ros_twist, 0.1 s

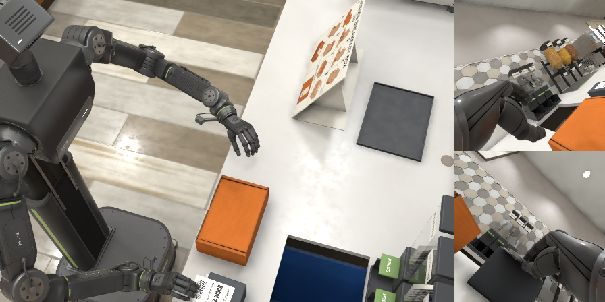R 538 -241 967, 91 5 -40, 40 2 91, 0, tips 13 36 103, 17 46 106, 3 46 105, -11 45 102, -23 42 92. L 557 161 1080, 49 -56 -67, -62 32 -72, 51, tips 13 -7 105, 18 -71 105, 3 -71 105, -11 -71 102, -23 -73 92. Base. Camera 814 -641 2323, -20 53 -83, 95 32 -3

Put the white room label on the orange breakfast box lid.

right_twist: {linear: {x: 0.014, y: -0.002, z: 0.078}, angular: {x: 0.00, y: 0.00, z: 0.00}}
right_gripper: {position: 0.000}
right_thumb: {thumb_x: 0.000, thumb_y: 0.000, thumb_z: 0.000}
right_index: {index_x: 0.000, index_y: 0.000, index_z: 0.000}
right_middle: {middle_x: -0.005, middle_y: -0.010, middle_z: -0.002}
right_ring: {ring_x: 0.000, ring_y: 0.000, ring_z: 0.000}
right_little: {little_x: 0.000, little_y: 0.000, little_z: 0.000}
left_twist: {linear: {x: 0.000, y: 0.000, z: 0.000}, angular: {x: 0.00, y: 0.00, z: 0.00}}
left_gripper: {position: 0.051}
left_thumb: {thumb_x: 0.000, thumb_y: 0.000, thumb_z: 0.000}
left_index: {index_x: 0.000, index_y: 0.000, index_z: 0.000}
left_middle: {middle_x: 0.000, middle_y: 0.000, middle_z: 0.000}
left_ring: {ring_x: 0.000, ring_y: 0.000, ring_z: 0.000}
left_little: {little_x: 0.000, little_y: 0.000, little_z: 0.000}
cmd_vel: {linear: {x: 0.000, y: 0.000}, angular: {z: 0.00}}
